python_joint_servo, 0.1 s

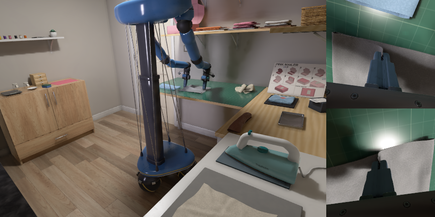R joints -10 35 41 2 -92 -84, 549 -129 834, -27 -1 -96, -96 -5 27, 2. L joints -12 32 47 4 -94 -75, 534 101 834, -27 -2 -96, 96 5 -27, 2. Torso joints 773. Base. Camera -1202 -1094 1380, 70 62 -36, 65 -76 -6
right.servo_j([-0.166, 0.609, 0.720, 0.034, -1.604, -1.459])
right.gripper.move(0.002)
left.servo_j([-0.211, 0.557, 0.812, 0.074, -1.635, -1.312])
left.gripper.move(0.002)
torso.move(0.773)
base.move(0.000, 0.000, 0.000)

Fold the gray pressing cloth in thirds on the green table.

right.servo_j([-0.167, 0.591, 0.745, 0.031, -1.592, -1.458])
right.gripper.move(0.005)
left.servo_j([-0.211, 0.541, 0.833, 0.070, -1.622, -1.312])
left.gripper.move(0.005)
